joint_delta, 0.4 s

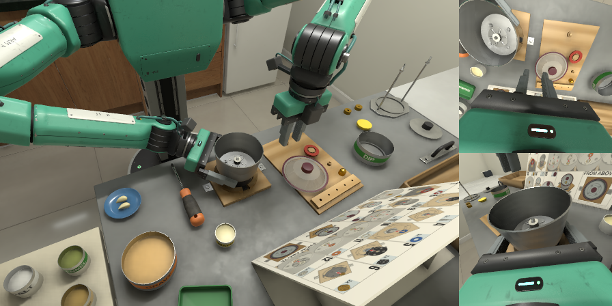R joints 93 38 -121 124 -24 -38 -67, 558 2 51, 63 74 -26, 76 -65 -1, 105. L joints 120 26 -117 93 116 -77 58, 606 108 150, 0 0 -100, -1 100 0, 27. Torso joints 541. Base. Camera 906 -230 550, -58 35 -74, 46 89 6

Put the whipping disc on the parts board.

R503497497501505496496491 L502412522513519526593500 B500500500
